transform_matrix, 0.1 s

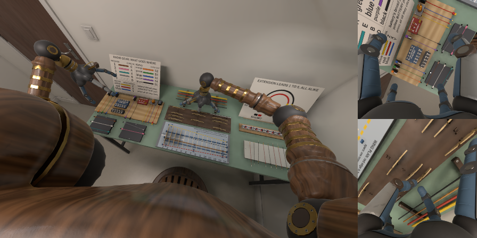R 651 2 876, 0 0 -100, 100 2 0, 8, tips 0 -14 179, 144 0 159, 0 14 179, -144 0 159. L 519 633 1063, 21 -27 -94, -37 -91 18, 195, tips 0 110 179, 110 0 179, 0 -110 179, -110 0 179. Base. Camera 101 20 1634, 48 13 -87, 25 -97 0
right matrix: -0.016 1.000 -0.004 0.651 1.000 0.016 0.002 0.002 0.002 -0.004 -1.000 0.876; gripper: 0.008; thumb: 0.000 -0.014 0.179; index: 0.144 0.000 0.159; middle: 0.000 0.014 0.179; ring: -0.144 0.000 0.159
left matrix: 0.907 -0.367 0.208 0.519 -0.307 -0.912 -0.272 0.633 0.289 0.183 -0.940 1.063; gripper: 0.195; thumb: 0.000 0.110 0.179; index: 0.110 0.000 0.179; middle: 0.000 -0.110 0.179; ring: -0.110 0.000 0.179
base: 0.000 0.000 0.000

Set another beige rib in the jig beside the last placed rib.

right matrix: -0.020 1.000 -0.003 0.651 1.000 0.020 0.002 0.002 0.002 -0.003 -1.000 0.871; index: 0.147 0.000 0.157; ring: -0.146 0.000 0.157
left matrix: 0.907 -0.367 0.207 0.520 -0.307 -0.912 -0.272 0.633 0.289 0.183 -0.940 1.063
